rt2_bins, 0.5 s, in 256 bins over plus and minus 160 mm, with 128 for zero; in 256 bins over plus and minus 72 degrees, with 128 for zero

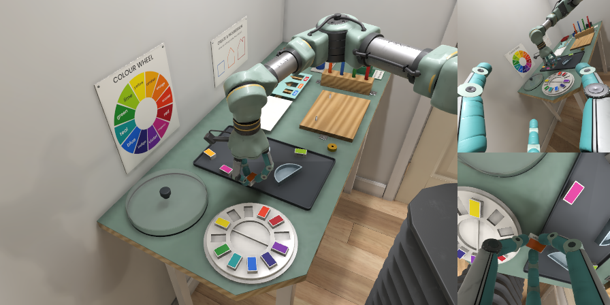R 454 -354 869, -3 2 -100, -65 -76 0, 21, tips 0 -18 145, 16 8 146, -17 9 146. L 425 107 1051, 23 -97 -7, -97 -22 -4, 142, tips 0 82 147, 71 -41 147, -71 -41 147. Base. Camera 476 229 1460, 4 -75 -66, -100 0 -6

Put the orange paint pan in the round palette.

0 133 169 125 132 127 178 245 128 128 128 128 128 128 128 128 128 128 128 128 128 128 128 0 128 128 128 128 128 128 128 128 128 128 128 128
